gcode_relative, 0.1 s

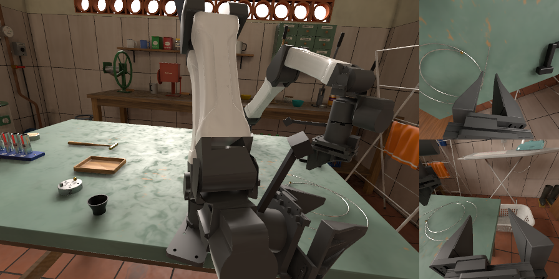R 280 -335 107, 87 42 -25, 45 -88 11, 75. L 298 -24 52, 0 3 -100, 49 87 2, 25. Camera 163 -642 301, -26 91 -32, 95 29 6

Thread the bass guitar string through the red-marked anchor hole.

T2 G91 G1 X-0.2 Y0.7 Z0.7 A0.2 B0.0 C0.0 S24.9
